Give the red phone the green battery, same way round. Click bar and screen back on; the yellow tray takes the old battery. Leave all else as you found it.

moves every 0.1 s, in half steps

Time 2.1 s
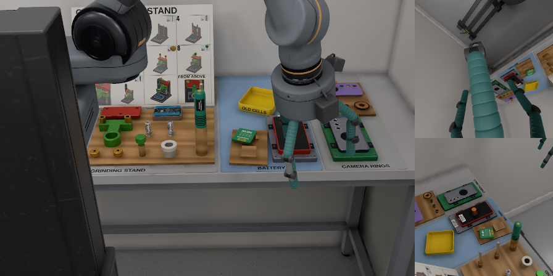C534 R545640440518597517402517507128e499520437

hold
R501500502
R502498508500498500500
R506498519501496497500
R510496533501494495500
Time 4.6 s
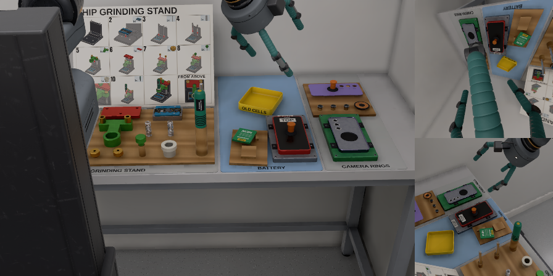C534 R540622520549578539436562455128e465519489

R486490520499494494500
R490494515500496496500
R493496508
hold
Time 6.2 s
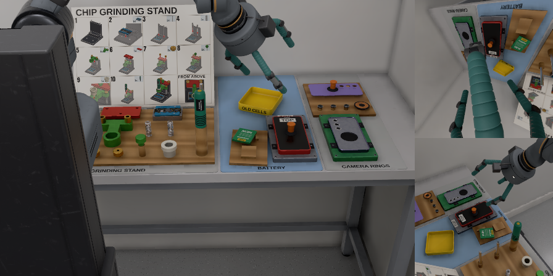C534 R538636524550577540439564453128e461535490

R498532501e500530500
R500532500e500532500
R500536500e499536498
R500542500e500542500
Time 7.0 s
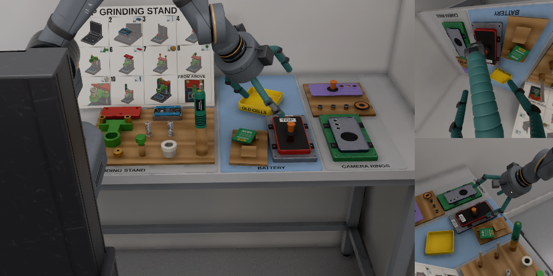C534 R538653524550577540439564453128e461552491

R500540500e497540499
R500528500e495532499
R500514500
R500504500
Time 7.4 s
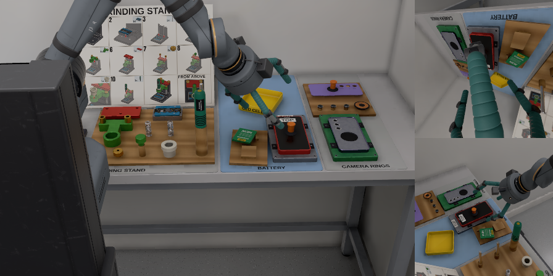C534 R538659524550577540439564453128e461559490

hold
hold
hold
R505510504500500500460
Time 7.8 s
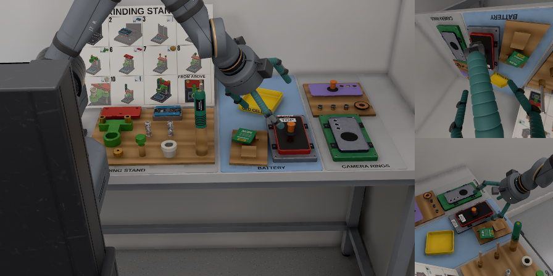C534 R538659524550577540440564453128e461558490

R509520508500500500460
R515532510500500500460
R519540512499498498460
R512536509499498498460
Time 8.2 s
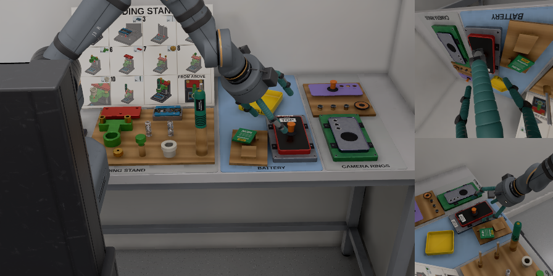C534 R541667526550577540440564452100e465564492

R505528504500500500460
R500514500502500499460
R500506500502500499460
R500500500499500498462
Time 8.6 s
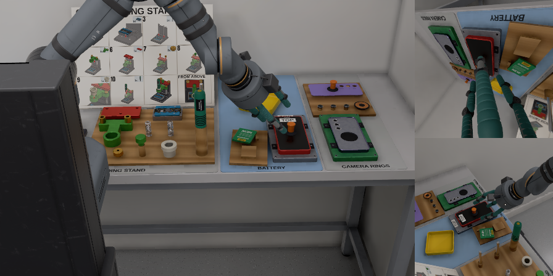C534 R541670526551576541440565453064e467567492

hold
hold
hold
hold
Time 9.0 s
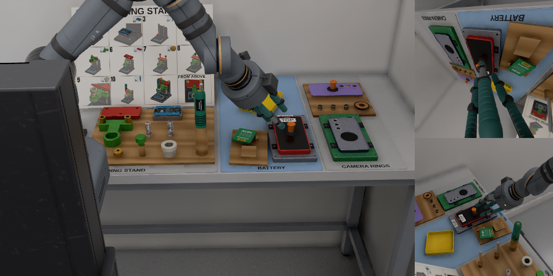C534 R541670527551576540441565452040e466567492

hold
R510508506
R522518510501500502500
R531524514
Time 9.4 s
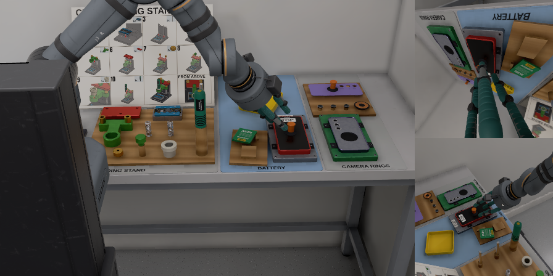C534 R545672528550577540440564452040e469569493

R535524517500498500500
R531524517
R527522515502498499500
R518520511
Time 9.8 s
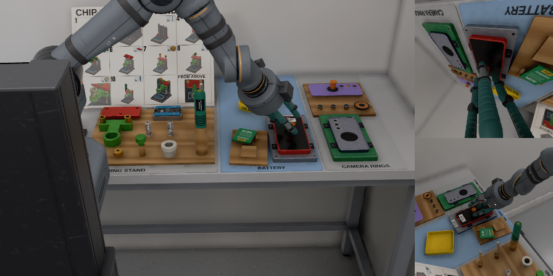C534 R551678531550576541441564452040e476575495

R510516506
hold
R500502500
hold
hold
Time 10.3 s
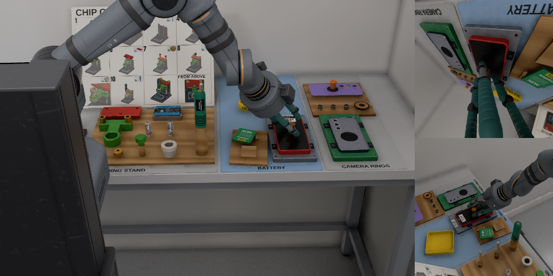C534 R552679532550576541441565452040e478577495

R500500500500500500460
R500502500
hold
hold
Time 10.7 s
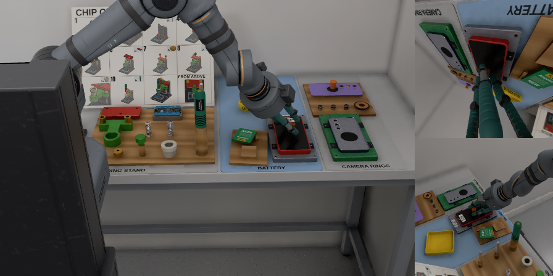C534 R552680532550576541441565452023e478577495

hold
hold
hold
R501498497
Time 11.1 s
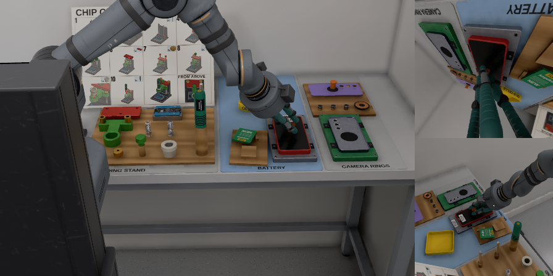C534 R552680532550576542441565452019e478577495

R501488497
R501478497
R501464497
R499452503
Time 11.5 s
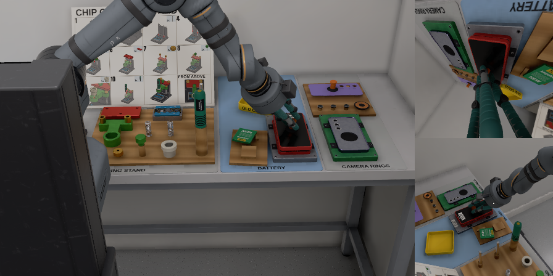C534 R552675532550576541441565452019e477575495

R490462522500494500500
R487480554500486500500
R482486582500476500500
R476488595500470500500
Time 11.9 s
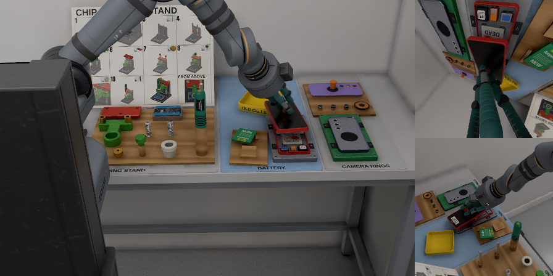C534 R549670545544577547448564444020e477570499

R473492601500464500500
R472498604502458499500
R474500603503456501500
R474500603503454501500
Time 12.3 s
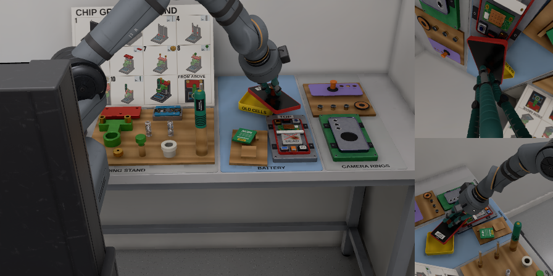C534 R543670568527577558467564431019e482572506

R474502603502454499500
R472504604502456499500
R472504604502458499500
R473504601503460501500
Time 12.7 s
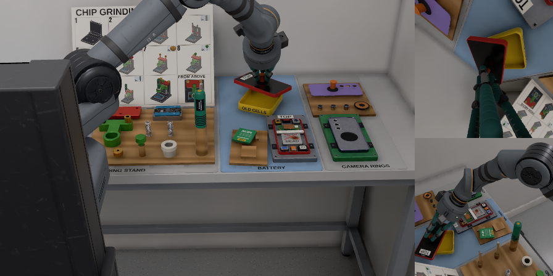C534 R537671591506577563492564423019e490580515

R476504595503466501500
R479504588502474499500
R483504567502484499500
R490502543
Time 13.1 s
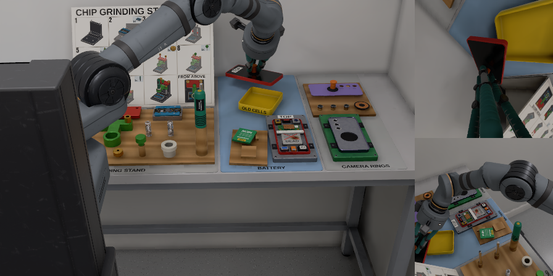C534 R532672607495577563505564423019e494592523

R498500520504498500500
hold
hold
hold
B500499500
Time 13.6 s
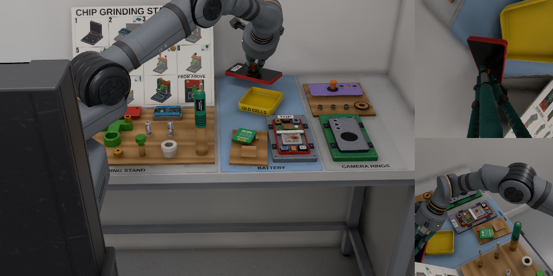C534 R532672609495576565506565424019e495594524

B500490500
B500477500
B500467500
B500467500
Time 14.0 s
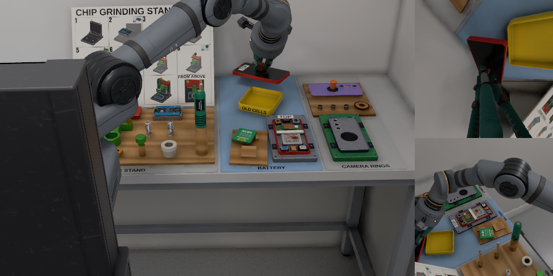C534 R541672609495576565506565424019e503594524

B500479500
R494496501
R492494502499500498500
hold
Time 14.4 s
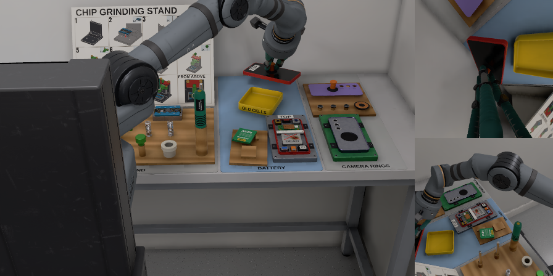C534 R546672608495576564506565424019e509594524

hold
R503502498
hold
hold
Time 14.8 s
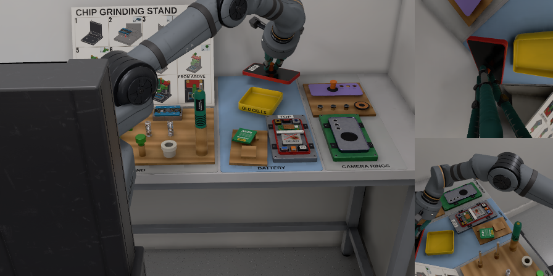C534 R546672608495576564505565424019e508594524

hold
hold
R498510504504502502500
R495520507506502503500
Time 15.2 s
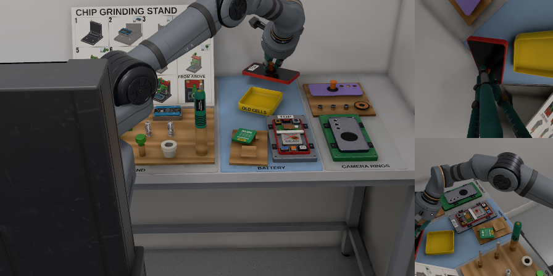C534 R546673609495576565505565424019e508595524

R495532507505502501500
R496538505505502501500
R497536502
R500528500
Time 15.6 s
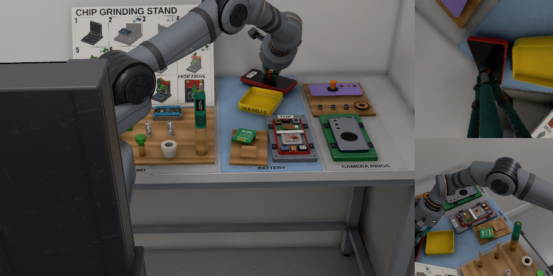C534 R545680610495573568503568427019e509599525

R500520500
R500514500
R500508500
hold
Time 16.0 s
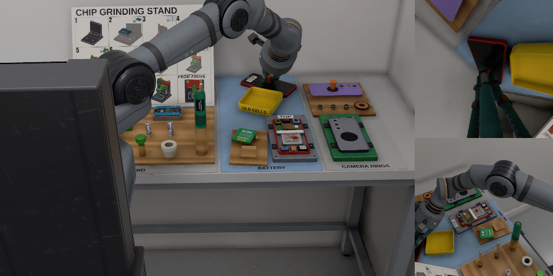C534 R545684610494573568503568427019e509602525

hold
R500502500500500500521
hold
hold
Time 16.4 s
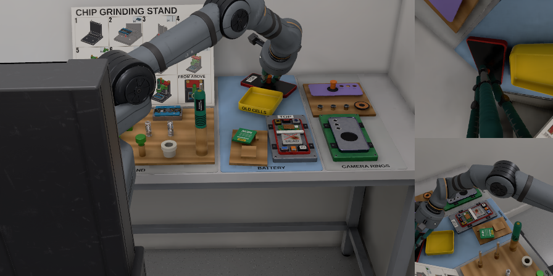C534 R545684610494573568503568427026e510602525

hold
hold
hold
hold
hold
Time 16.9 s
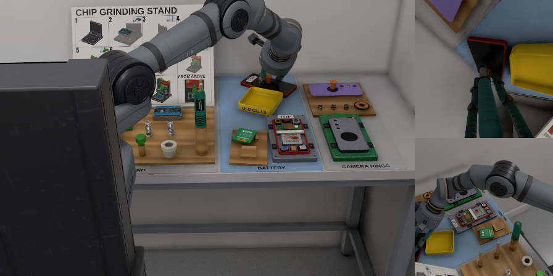C534 R545684610494573568503568427040e509602525

R500488500500500500540
R500478500500500500540
R499470498500500500540
R500468493497500499540
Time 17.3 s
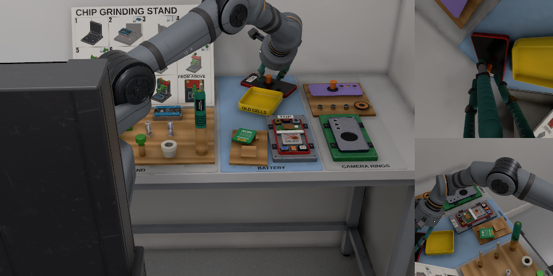C534 R545679610495573568503568427057e509599525

R504464470493500500540
R507464443488500500533
R510470418483502498500
R512480401478502499500
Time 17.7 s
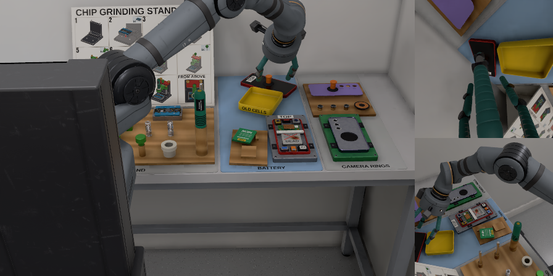C534 R547672596496580561503561421093e507588520

R512490396474502499500
R514496393471504498500
R513498391469504499500
R513502391469502499500
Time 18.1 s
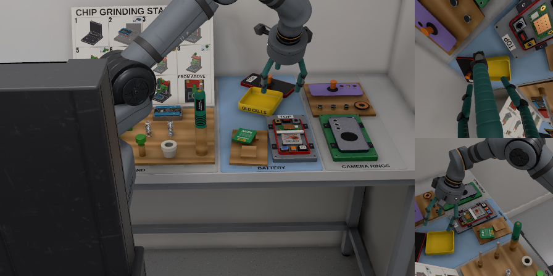C534 R549670573499590543501543410094e506577512

R514506393469502499500
R514510393469502499500
R513516394472502500500
R511520399477502500500
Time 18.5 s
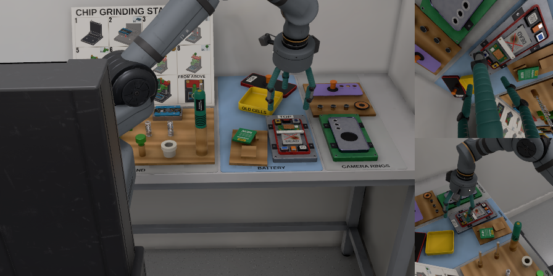C534 R551673550500597525500525403094e506573507

R510526421483502498500
R509530447488502500500
R503530473
R501526490
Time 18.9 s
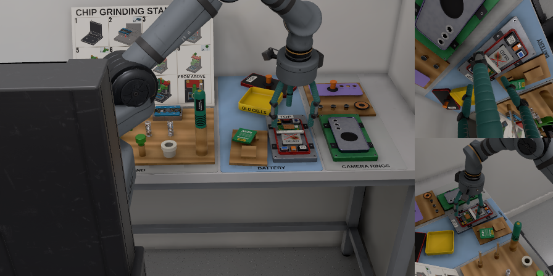C534 R553679540500598518499518402094e508573504

R499516498
hold
hold
hold
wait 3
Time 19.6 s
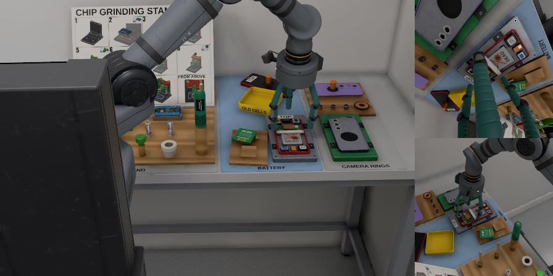C534 R552680540500598518499518402094e508574504

R498508501
R494516501
R494518501
R498514501
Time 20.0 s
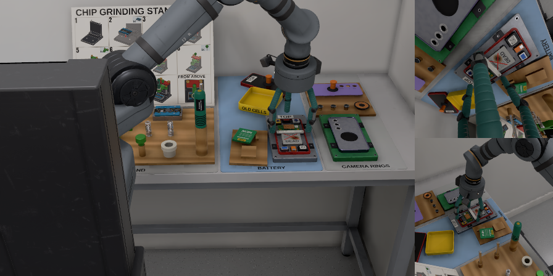C534 R552683540500598518499518402094e509575505

R500508500500498500500
hold
hold
R500500500
R500500500500500500478
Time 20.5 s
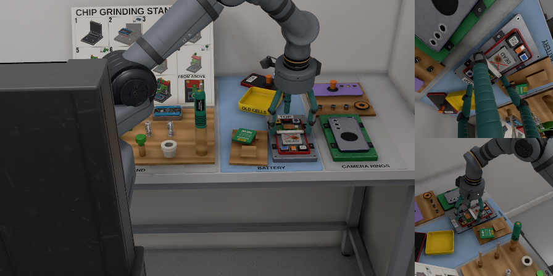C534 R552684540500598518500518402094e509576505

hold
R501500497
hold
hold
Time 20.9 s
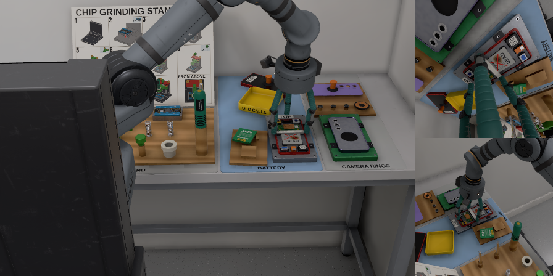C534 R552684540500598518500518402084e509576505

hold
R500500500
R500492500
R501482502
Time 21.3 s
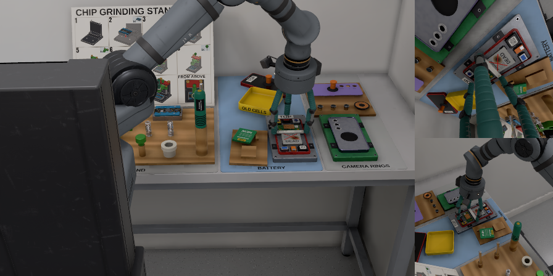C534 R552684540500598518500518402084e509575505

R498470501
R494458497
R469456478499502498500
R443484461498506501500
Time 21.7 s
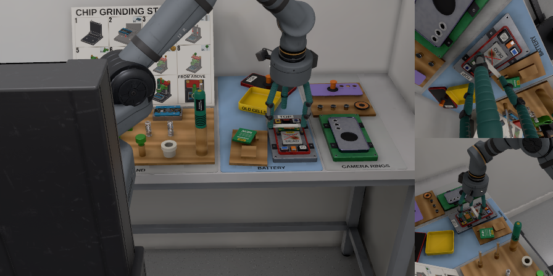C534 R547677537501598519499519402083e505570503

R427502450498508501500
R418508441498508501500
R414516439498508501500
R420522445499508503500
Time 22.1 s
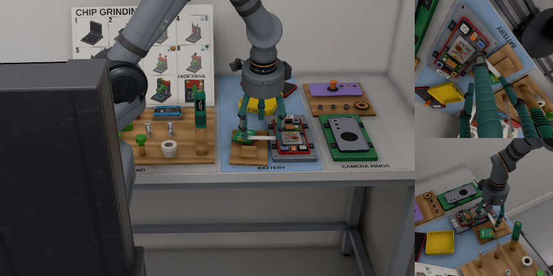C534 R529679525503598519492519402083e494561498

R441530458
R464532474
R484526488497502502500
R495518496498502501500
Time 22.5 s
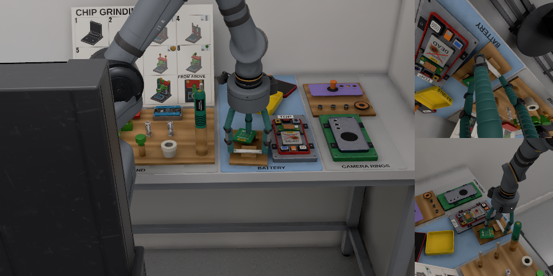C534 R523685520502598518490518402083e492561497

R499510498
hold
R500506500
hold
hold
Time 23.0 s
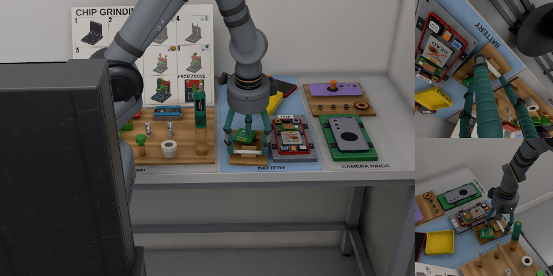C534 R522685520502598518490518402083e493561497

R500506500500500500510
R500506500500500500508
hold
hold
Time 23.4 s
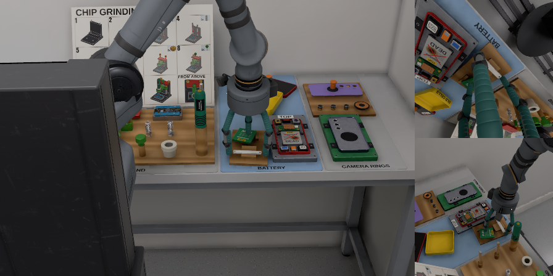C534 R522686520502598518490518402091e493562497

hold
R501490502
R505478501500504500500
R523468500496524500500
